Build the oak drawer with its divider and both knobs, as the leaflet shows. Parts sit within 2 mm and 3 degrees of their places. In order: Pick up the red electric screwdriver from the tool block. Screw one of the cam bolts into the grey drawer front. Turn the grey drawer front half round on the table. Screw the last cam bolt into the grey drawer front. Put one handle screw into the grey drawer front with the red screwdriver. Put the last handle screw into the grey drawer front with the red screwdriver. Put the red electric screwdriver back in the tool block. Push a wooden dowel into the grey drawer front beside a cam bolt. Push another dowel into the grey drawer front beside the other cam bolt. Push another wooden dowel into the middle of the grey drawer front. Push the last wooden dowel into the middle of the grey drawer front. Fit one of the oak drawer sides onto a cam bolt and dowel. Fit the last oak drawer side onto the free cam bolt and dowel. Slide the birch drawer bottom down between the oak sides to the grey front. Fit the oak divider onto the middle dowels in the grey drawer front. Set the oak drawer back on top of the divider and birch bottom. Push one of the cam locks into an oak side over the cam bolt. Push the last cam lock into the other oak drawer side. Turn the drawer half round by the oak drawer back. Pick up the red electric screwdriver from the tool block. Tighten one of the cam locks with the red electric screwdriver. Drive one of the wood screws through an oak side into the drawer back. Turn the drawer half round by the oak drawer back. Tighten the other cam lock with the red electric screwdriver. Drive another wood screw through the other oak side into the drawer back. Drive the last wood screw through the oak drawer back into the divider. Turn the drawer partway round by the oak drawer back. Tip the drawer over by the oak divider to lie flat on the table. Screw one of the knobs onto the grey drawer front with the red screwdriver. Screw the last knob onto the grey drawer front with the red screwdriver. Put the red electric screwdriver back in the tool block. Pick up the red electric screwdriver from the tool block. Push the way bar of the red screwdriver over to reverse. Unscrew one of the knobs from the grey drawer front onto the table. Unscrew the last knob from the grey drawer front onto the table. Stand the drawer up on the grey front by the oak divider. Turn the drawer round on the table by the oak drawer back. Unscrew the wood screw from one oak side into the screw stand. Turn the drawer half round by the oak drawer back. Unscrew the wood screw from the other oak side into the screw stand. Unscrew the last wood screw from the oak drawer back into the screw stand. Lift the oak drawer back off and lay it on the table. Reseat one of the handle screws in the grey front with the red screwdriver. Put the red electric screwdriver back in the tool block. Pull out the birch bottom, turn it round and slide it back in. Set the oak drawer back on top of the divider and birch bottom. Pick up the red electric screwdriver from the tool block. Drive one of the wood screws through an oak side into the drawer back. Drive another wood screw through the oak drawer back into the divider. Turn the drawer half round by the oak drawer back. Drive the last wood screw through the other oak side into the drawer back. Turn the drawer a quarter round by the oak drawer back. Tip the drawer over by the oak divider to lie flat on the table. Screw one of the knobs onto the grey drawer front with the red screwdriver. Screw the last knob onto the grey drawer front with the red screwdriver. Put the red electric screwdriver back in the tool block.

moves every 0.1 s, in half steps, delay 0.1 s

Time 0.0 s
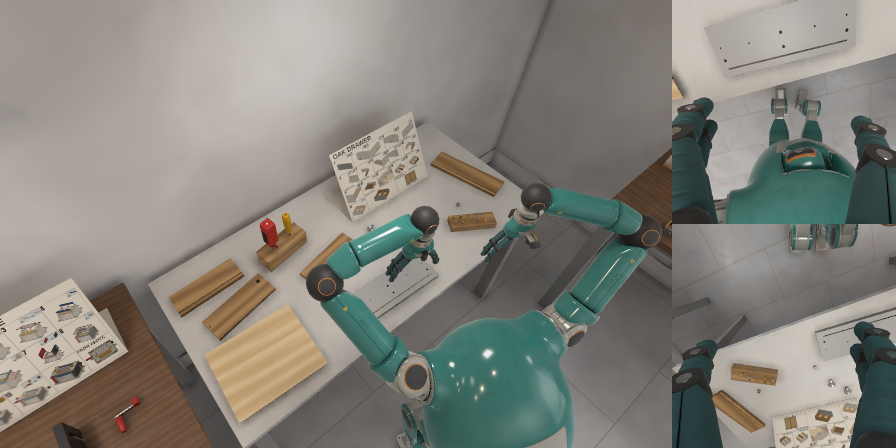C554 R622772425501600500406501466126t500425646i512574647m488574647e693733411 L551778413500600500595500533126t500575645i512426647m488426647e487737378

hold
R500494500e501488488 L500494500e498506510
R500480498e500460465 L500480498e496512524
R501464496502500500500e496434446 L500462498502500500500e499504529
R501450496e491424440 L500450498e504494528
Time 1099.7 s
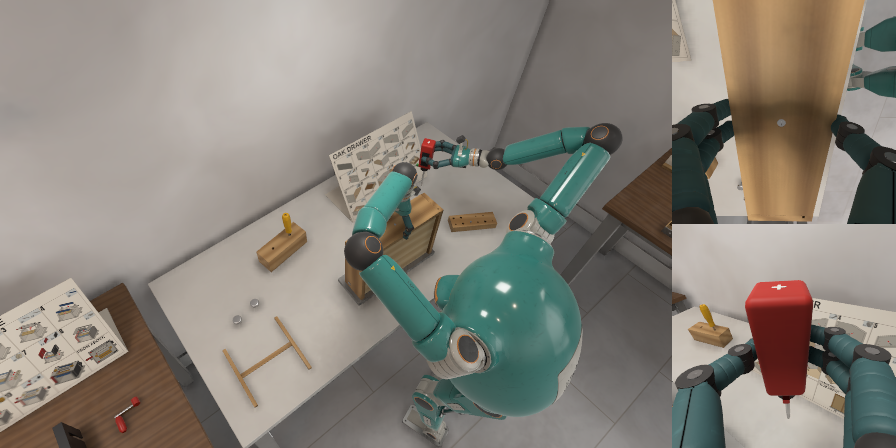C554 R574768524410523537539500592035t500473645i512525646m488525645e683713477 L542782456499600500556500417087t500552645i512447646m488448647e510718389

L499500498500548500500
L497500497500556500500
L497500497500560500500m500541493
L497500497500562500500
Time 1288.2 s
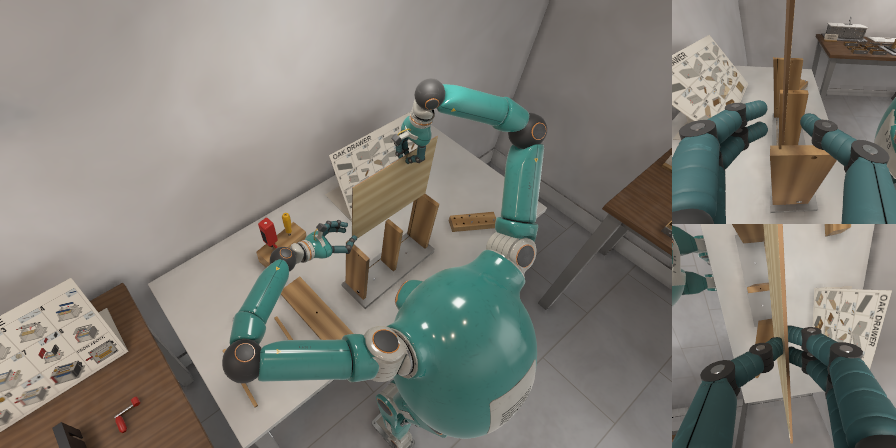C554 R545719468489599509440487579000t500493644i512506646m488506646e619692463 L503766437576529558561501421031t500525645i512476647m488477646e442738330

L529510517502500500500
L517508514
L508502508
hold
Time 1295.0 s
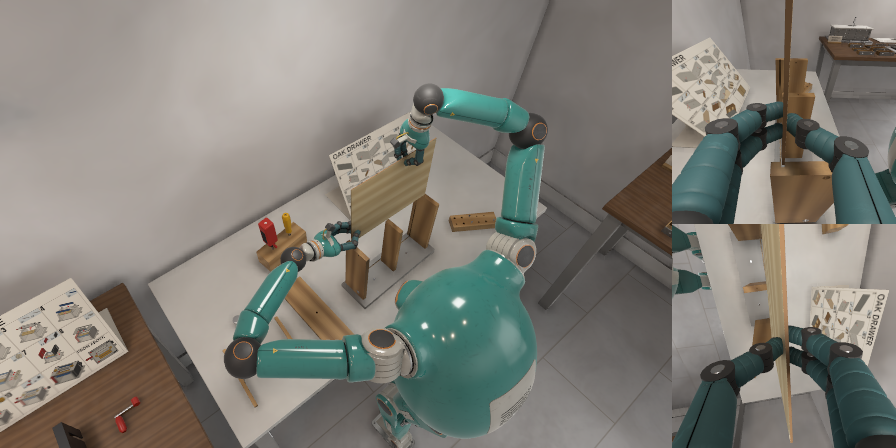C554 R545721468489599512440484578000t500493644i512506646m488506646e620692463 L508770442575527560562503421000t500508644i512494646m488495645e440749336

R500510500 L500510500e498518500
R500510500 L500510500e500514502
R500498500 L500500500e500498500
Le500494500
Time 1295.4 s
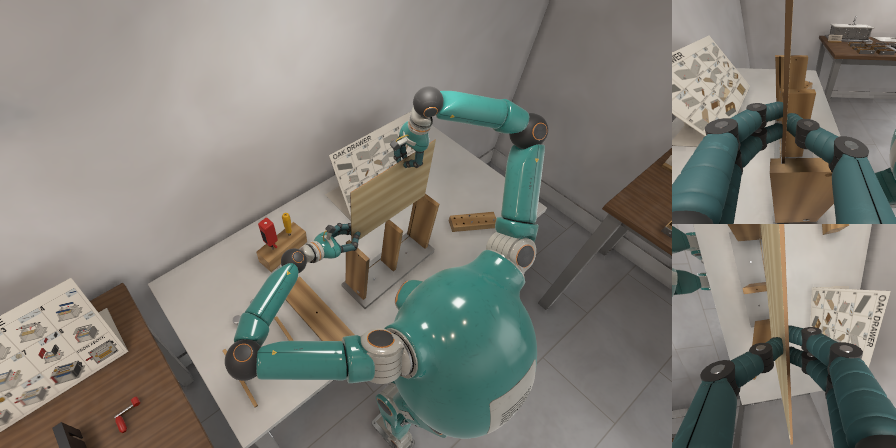C554 R544723468488599512440484578000t500493644i512506646m488506646e620692464 L508772442575527560562503421000t500508644i512494646m488495645e439753336

hold
hold
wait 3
R500502500 L500502500
R500504500t500534476i500463472m500466478 L500506498
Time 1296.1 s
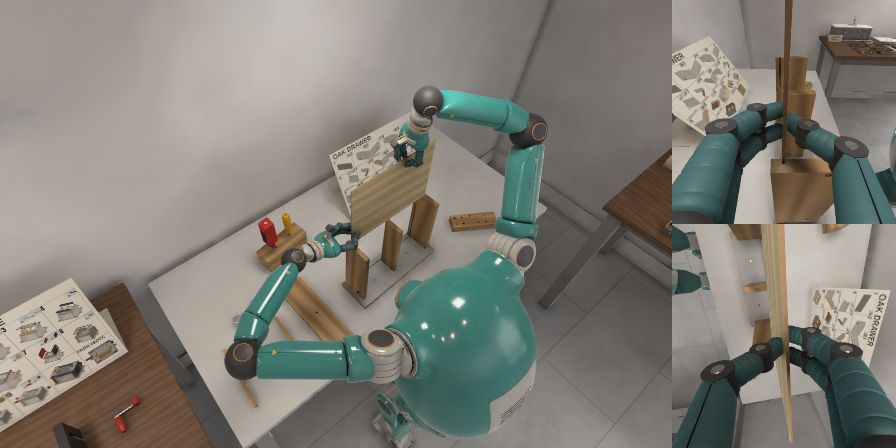C554 R545723468489599512440484579000t500493644i512506646m488506646e620692464 L508771442575527560562503421000t500508644i512494646m488495645e439752336

R500508500 L500508498e500516500
R502498500 L500498500e500500500
hold
R501498502
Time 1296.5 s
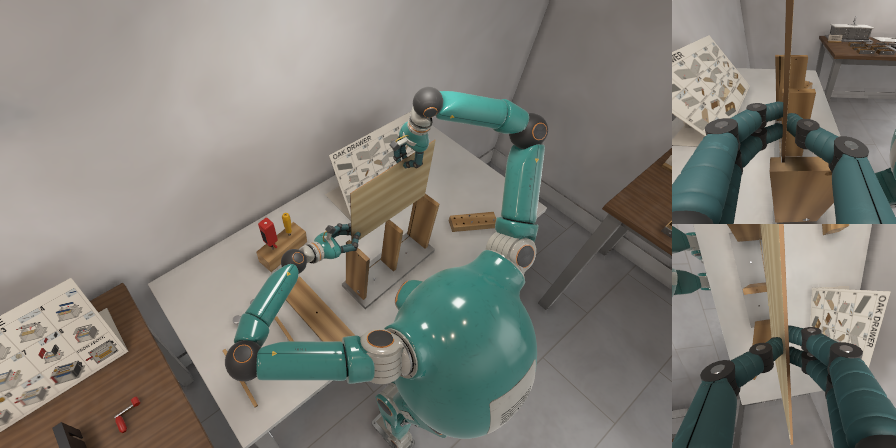C554 R544723468489599512440484578000t500493644i512506646m488506646e620692464 L508772442575527560562503421000t500508644i512494646m488495645e439753336

hold
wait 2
R498498500 L498500500500500498500
R497496497500500498500 L499500498502498499500
R494494499502498499500 L499500498502496499500e500512492
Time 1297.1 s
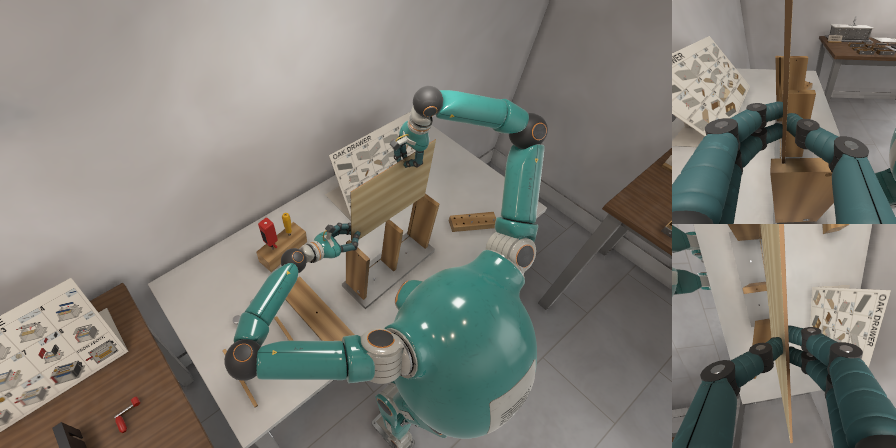C554 R544723468489599512440484579000t500493644i512506646m488506646e620692464 L508772442575527560562503421000t500508644i512494646m488495645e439753336

R493494503502496500500 L499500498502494500500e500510492
R492498506500494500500 L498500500500494500500e500506492
R494498509500494500500 L498500500500494500500e500502492
R494496507500494502500 L500500500
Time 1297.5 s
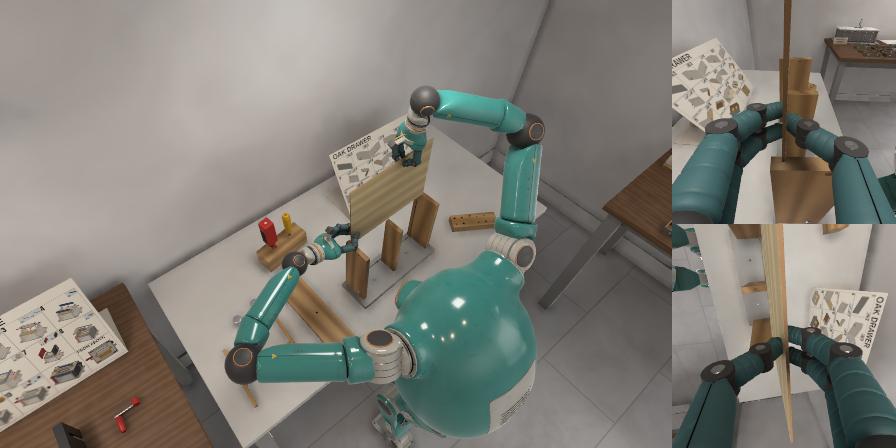C554 R543722469490599512438484577000t500493644i512506646m488506646e618692464 L508772441573526563565504424000t500508644i512494646m488495645e439754334

R495500505500494502500
Lt500464472i500533477
hold
R500498500500500500500
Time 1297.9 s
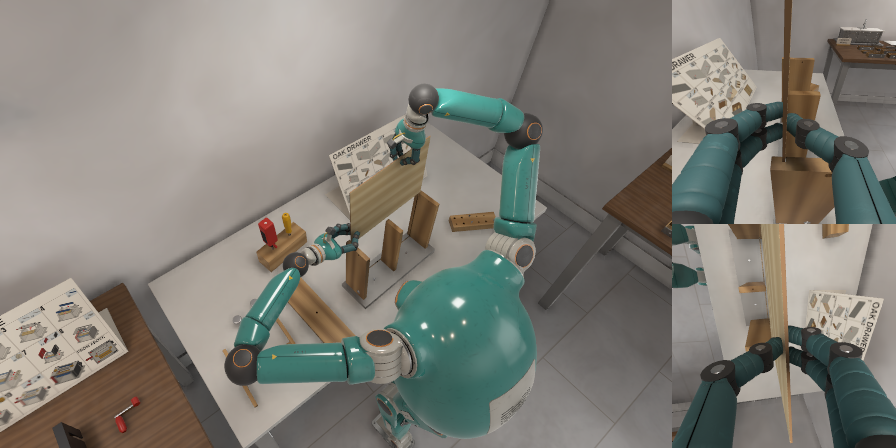C554 R542722470489599512435484574000t500493644i512506646m488506646e617693464 L508772441572526565566504425000t500508644i512494646m488495645e439754333

hold
hold
R500500502 L500500500500500500500
R500500502500498502500
hold
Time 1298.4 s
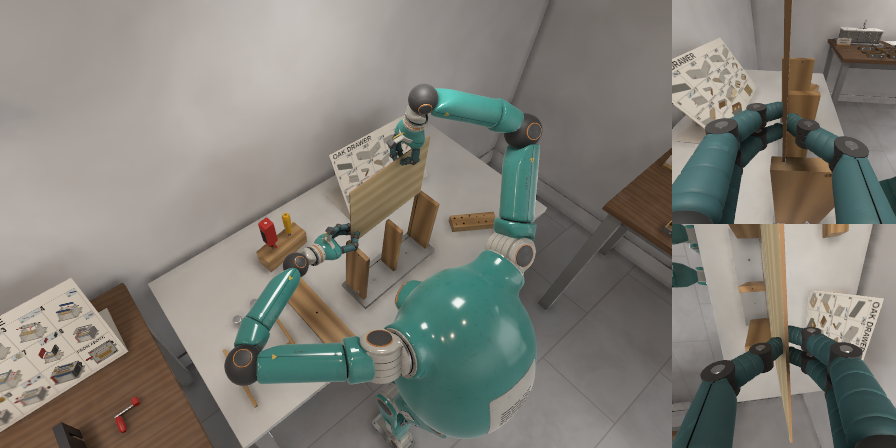C554 R542722470489599512435484574000t500493644i512506646m488506646e617693464 L508772441572526565566504425000t500508644i512494646m488495645e439754333

L500500500500500500500
hold
hold
R500500502 L500500498500500502500
R501502502498500501500 L500500498498500501500
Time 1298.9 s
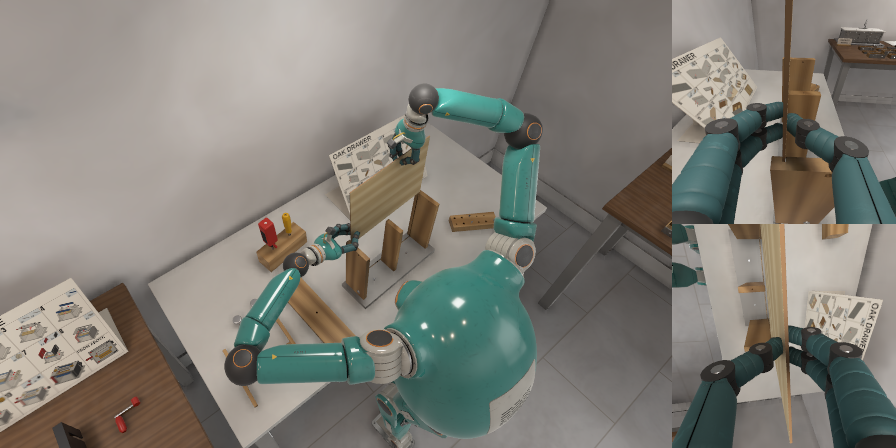C554 R542722470488599512435483574000t500493644i512506646m488506646e617693464 L507772441571526565567504425000t500508644i512494646m488495645e439754333

R503504503 L500500500497500503500
R505506505497500503500 L500500502497500503500
R509508506497500503500 L500500500497500503500
R500498500500500500500 L500500500500500502500
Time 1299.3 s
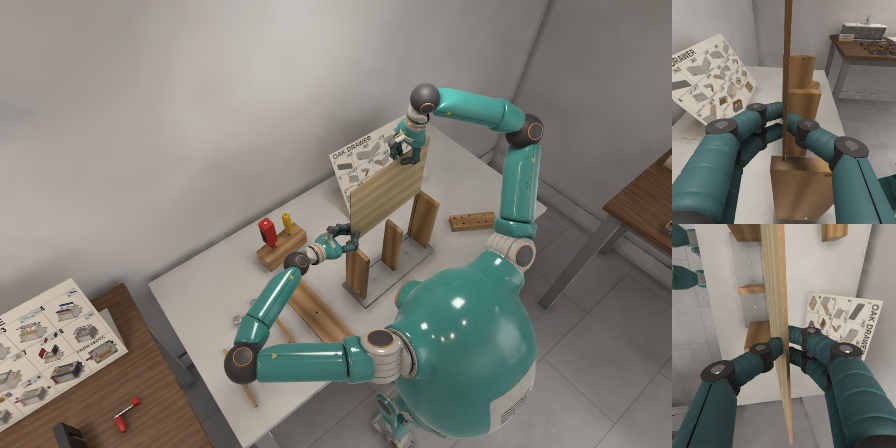C554 R542723470486599510435483574000t500493644i512506646m488506646e618694465 L508772441571528565567503426000t500508644i512495646m488495645e439752334

R496498499
hold
hold
hold
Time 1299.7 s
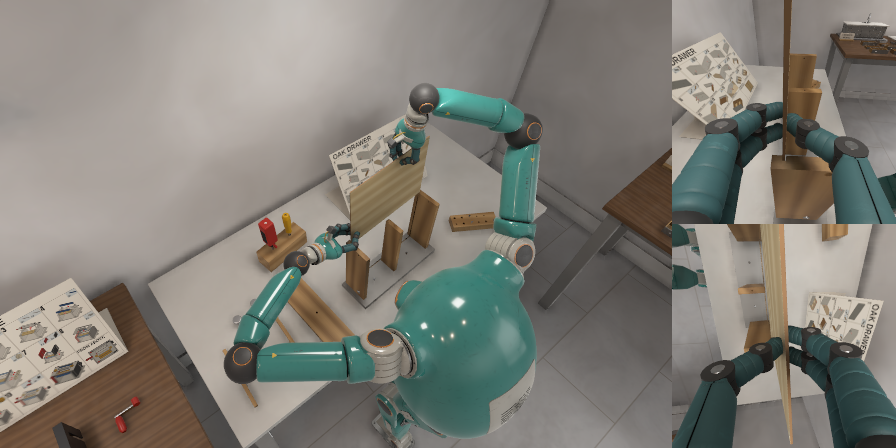C554 R542723470487599511435484574000t500493644i512506646m488506646e618694465 L507772442570529565567504426000t500508644i512495646m488495645e439752333

L500500500
R500498500498500501500
R498498500 L500500500500502500500
R499498498
